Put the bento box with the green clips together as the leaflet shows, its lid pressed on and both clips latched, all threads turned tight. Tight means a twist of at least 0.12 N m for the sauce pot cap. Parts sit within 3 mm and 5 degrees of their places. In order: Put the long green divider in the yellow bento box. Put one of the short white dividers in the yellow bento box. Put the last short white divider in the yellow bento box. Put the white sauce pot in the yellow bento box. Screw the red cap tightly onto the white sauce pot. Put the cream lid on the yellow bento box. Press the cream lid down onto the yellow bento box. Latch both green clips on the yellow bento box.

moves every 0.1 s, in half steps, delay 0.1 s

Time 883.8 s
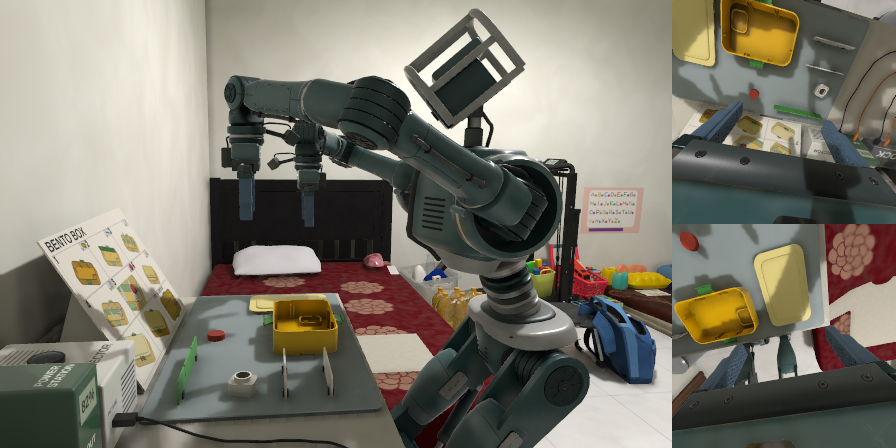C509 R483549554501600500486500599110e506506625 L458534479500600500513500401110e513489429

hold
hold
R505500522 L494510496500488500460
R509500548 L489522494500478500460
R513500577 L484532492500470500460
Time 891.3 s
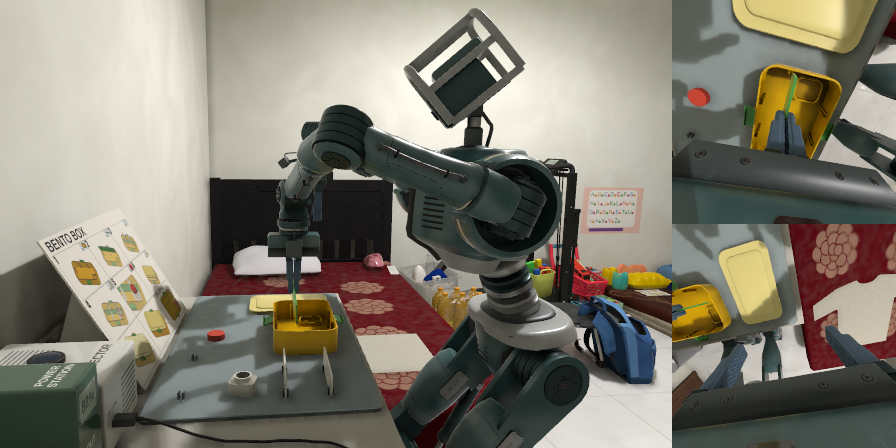C509 R486549576501600500487500599110e522513640 L477583516500600500599500513002e502498451

L500502500
L500502500
hold
hold
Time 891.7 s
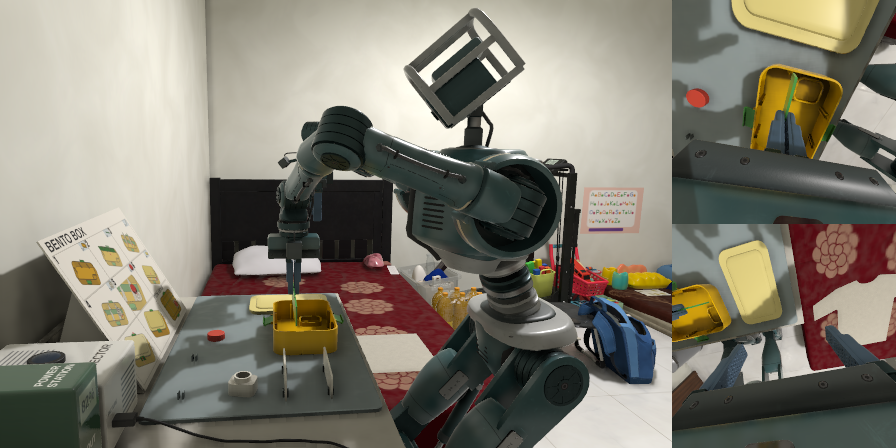C509 R486549576501600500487500599110e522513640 L477583516500600500599500513002e502498451

hold
L500510500
L498520501
L498526501
L500526500
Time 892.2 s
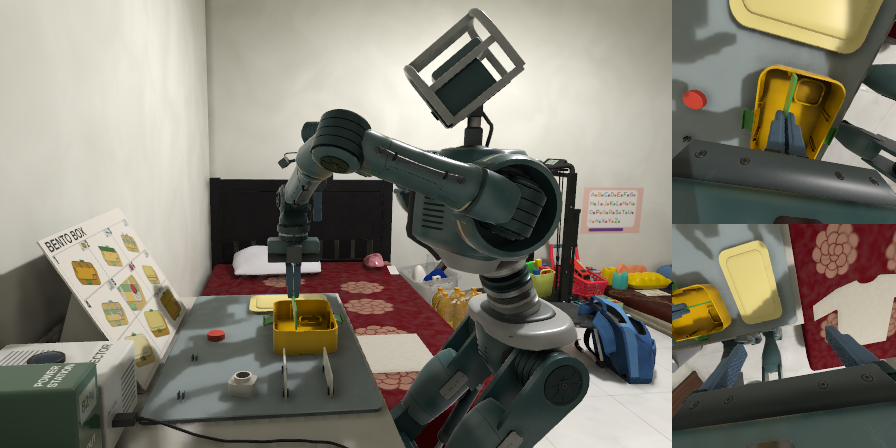C509 R486549576501600500487500599110e522513640 L476587516500600500599500513002e501500452

L500528500
L500532500
L500536500
L500534500
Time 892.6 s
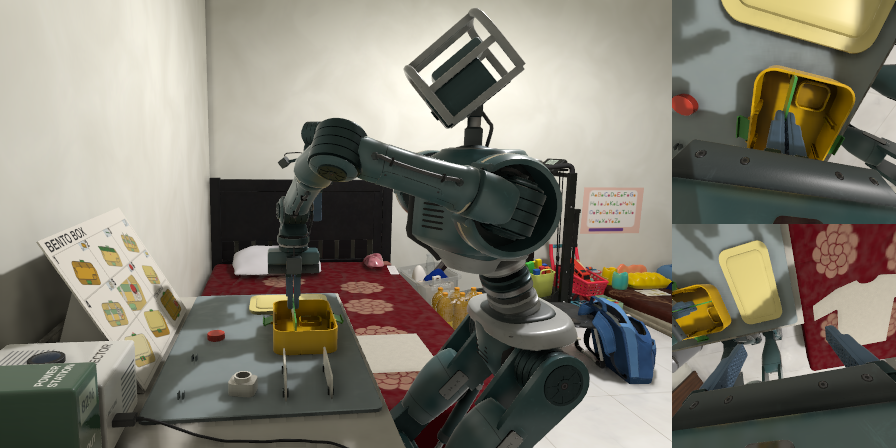C509 R486549576501600500487500599110e522513640 L476593516500600500599500513002e500504453

L500528500
L497520499
L500512500
hold
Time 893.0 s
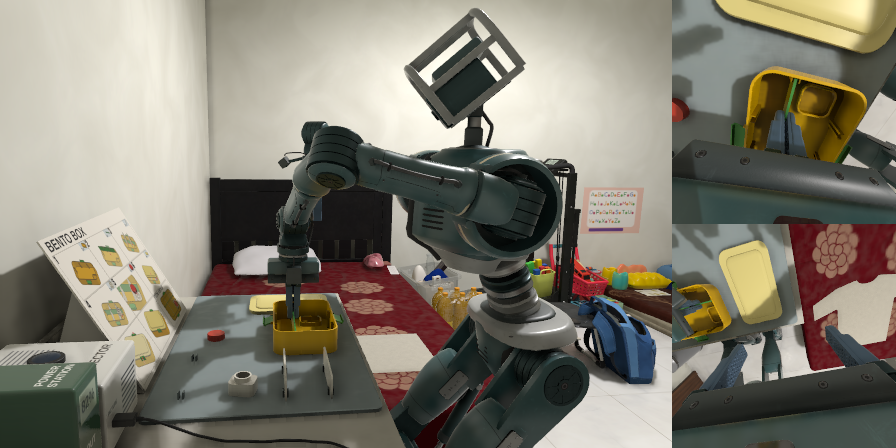C509 R486549576500600500487500599110e522513640 L476597516500600500599500513002e500506454

L500510500
hold
L500510500500500500516
hold
hold
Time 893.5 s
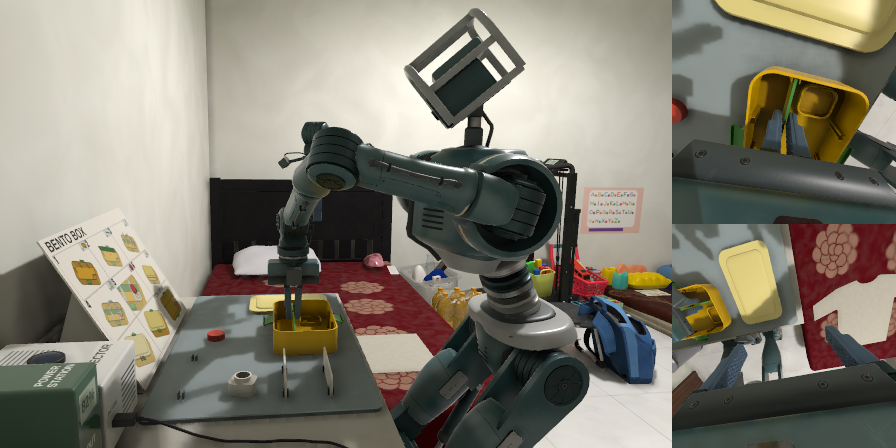C509 R486549576501600500487500599110e522513640 L476598516500600500599500513017e499506454

hold
L500494500
L500476500
L500454496500500500516
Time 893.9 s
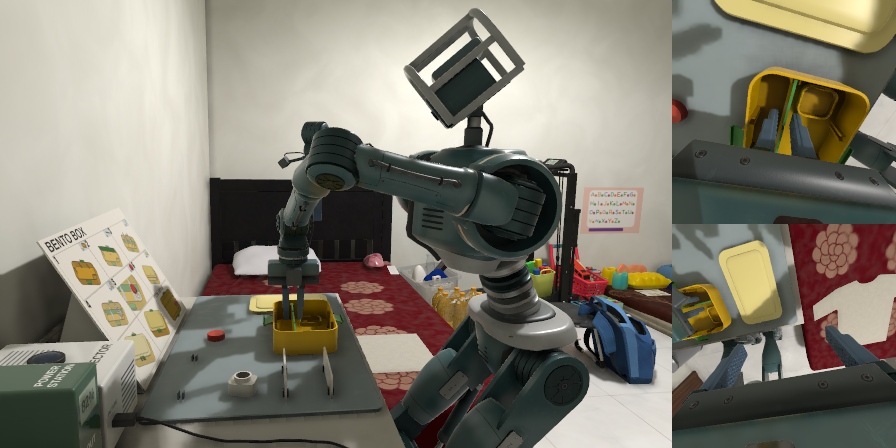C509 R486549576501600500487500599110e522513640 L476596516500600500599500513018e500505454

L508436482e517456473
L512430462e525448455
L522450434e529456434
L529476410
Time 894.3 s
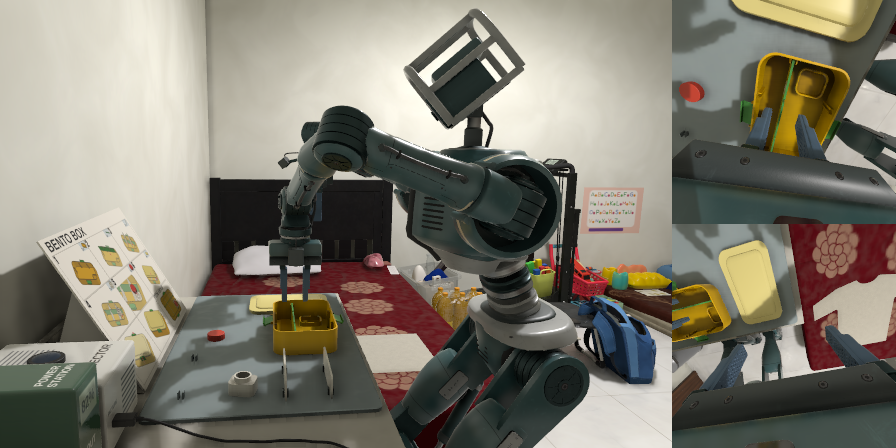C509 R486549576501600500487500599110e522513640 L479584508499600500599501513034e504496445

L534490399
L534492399
L534494399
L534494399e555490414
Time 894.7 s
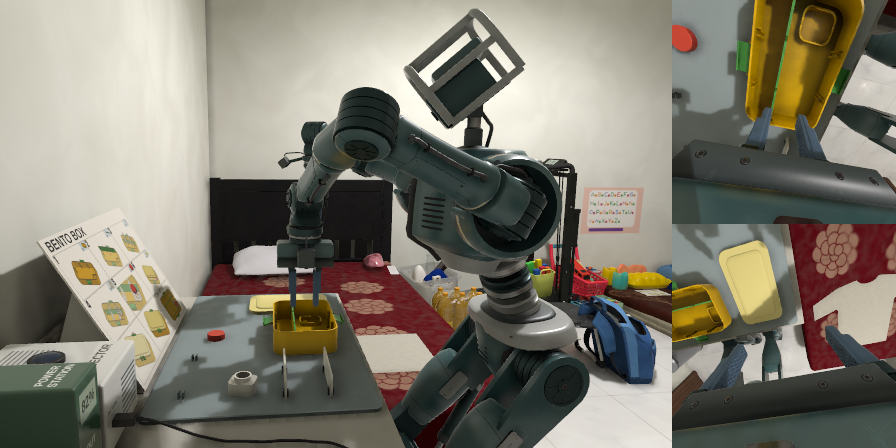C509 R486549576501600500487500599110e522513640 L486582487499600501599500513034e513493424

L532492400e563492417
L533492402e569512411
L533494402e573536405
L530496407498500501500e575550410
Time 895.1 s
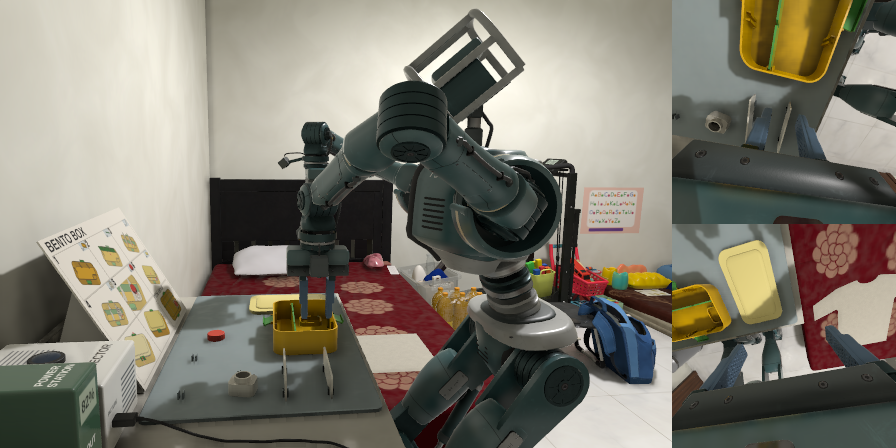C509 R486549576501600500487500599110e522513640 L493580466500600501599500513034e528495405

L523510430e556544437
L515524457e530532468
L505528481e507522486
L500524496e496520495
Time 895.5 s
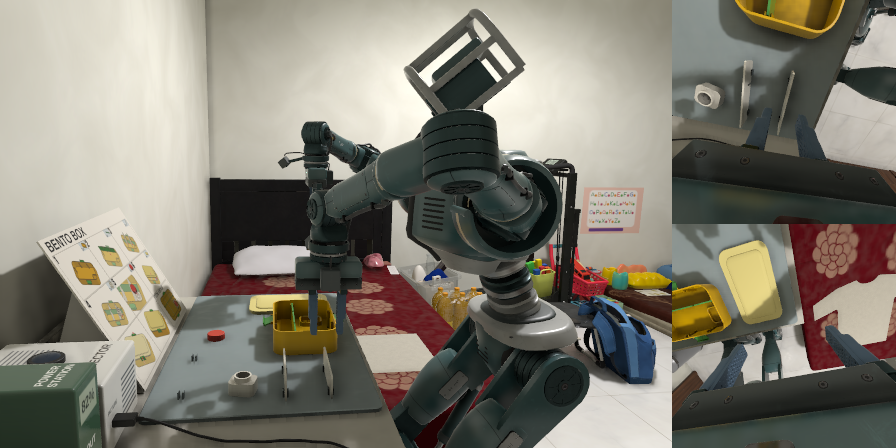C509 R486549576501600500487500599110e522513640 L497584455499600500599501513034e536503396

L498516501e493518499
L498512501e495516498
L500508500e498512496
hold
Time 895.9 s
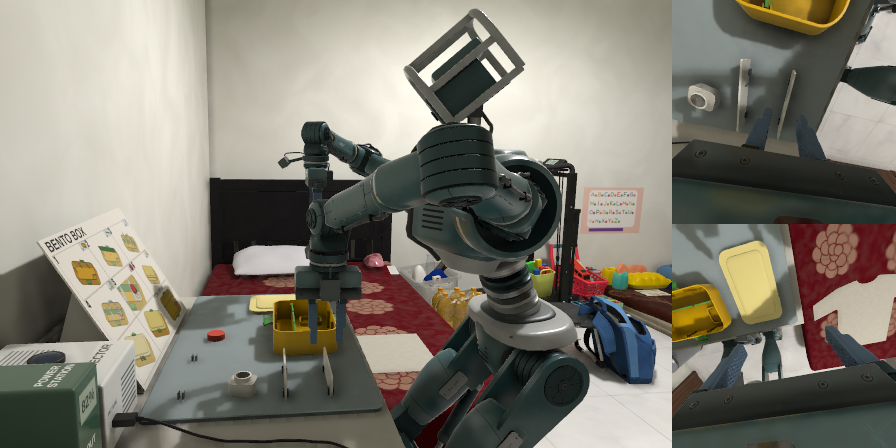C509 R486549576501600500487500599110e522513640 L497587455499600500599501513034e535506395

hold
L500500500
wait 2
L501514502500500500486
L503528503
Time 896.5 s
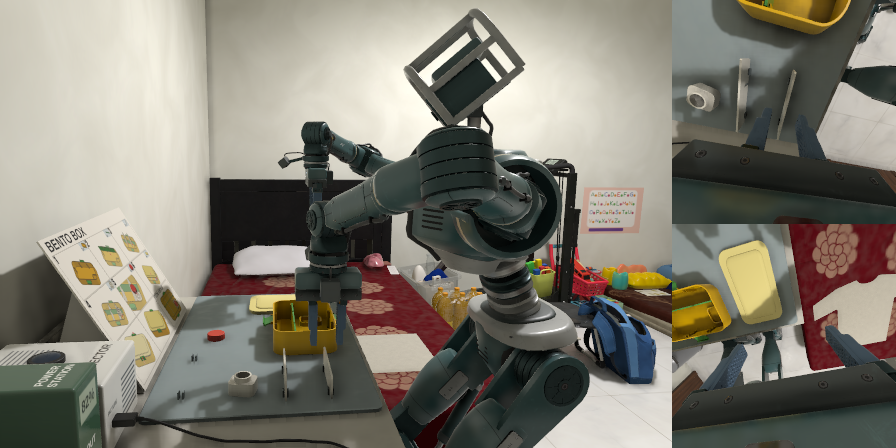C509 R486549576501600500487500599110e522513640 L497588455499600500599501513031e535507395

L503536503
L502538504
L501534502
L500530500
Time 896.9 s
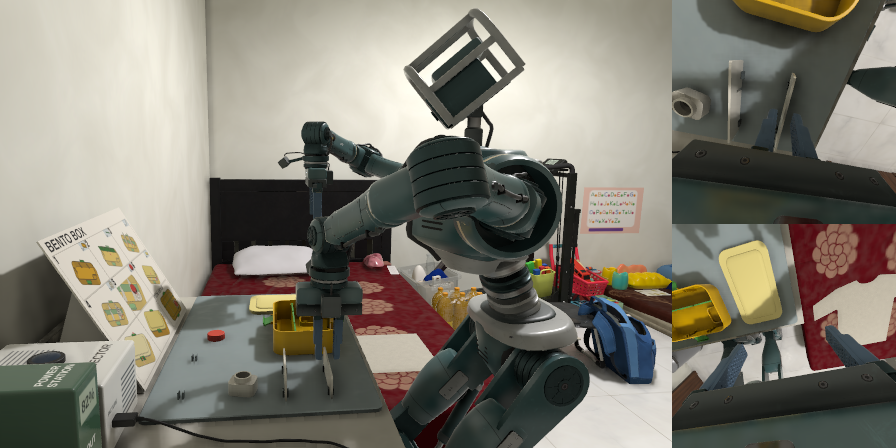C509 R486549576501600500487500599110e522513640 L497595456500600500599500513020e532510396

L500516500
L500506500
hold
L500500500500500500480
hold
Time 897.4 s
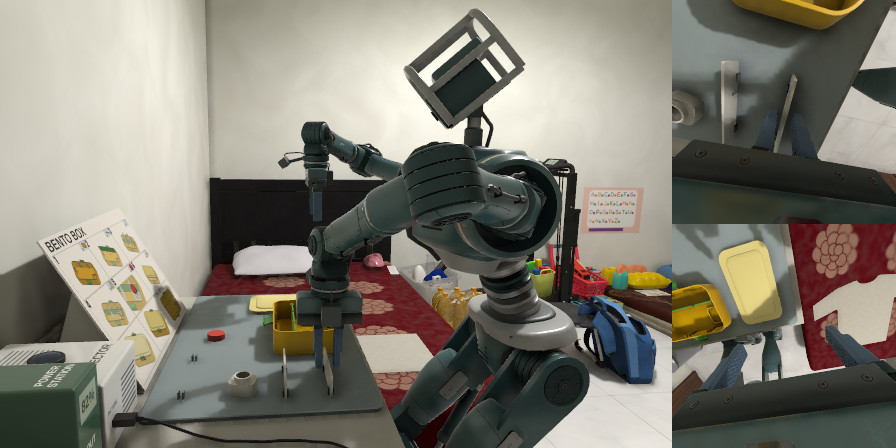C509 R486549576501600500487500599110e522513640 L497598456499600500599501513020e532511396

hold
hold
L500496500
L500476500
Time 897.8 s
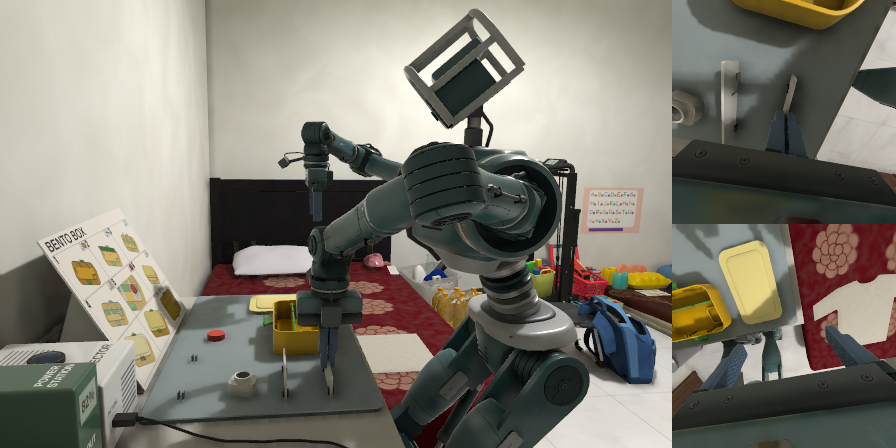C509 R486549576501600500487500599110e522513640 L497598456499600500599501513002e532511396

L500450500500502500500e513474499
L499426507500506500500e515462500
L496418517500512500500
L493438531499524498500
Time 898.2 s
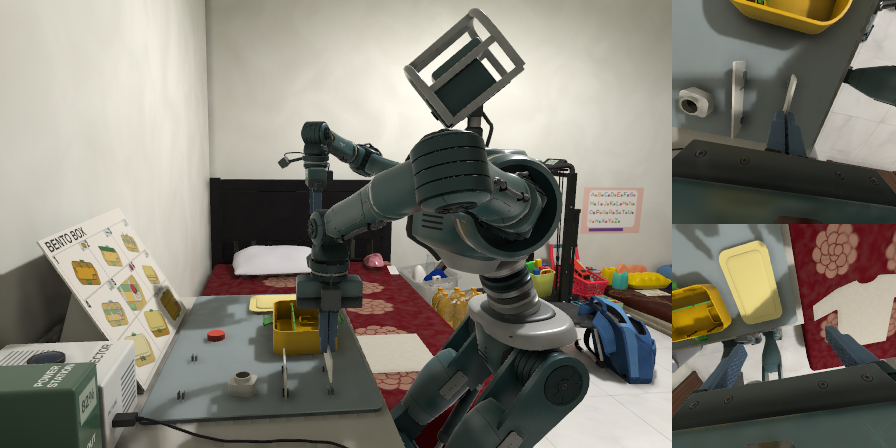C509 R486549576501600500487500599110e522513640 L497586457499600500600501510002e534505396

L491466545499534498500
L489486550500538500500
L487494553500540500500
L487496553500540500500
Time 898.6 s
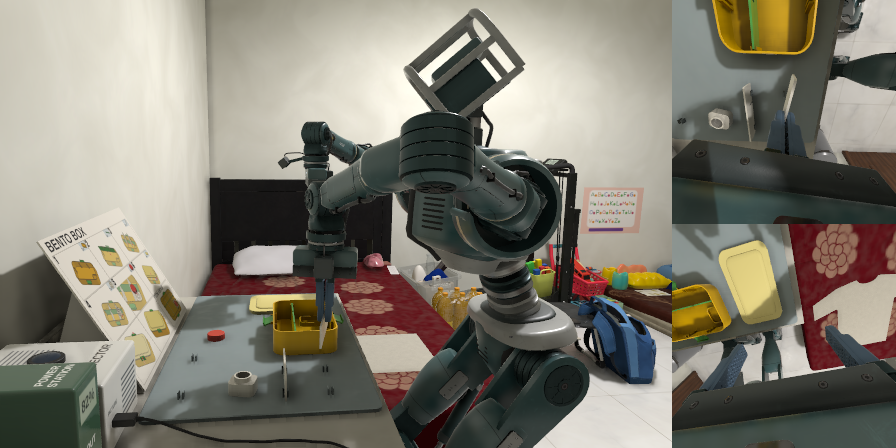C509 R486549576501600500487500599110e522513640 L495579466500600500599500485002e527502403

L487498553500538500500
L487498551500538500500e463492541
L487498551500540500500e465494541
L487496553500540500500e467496540
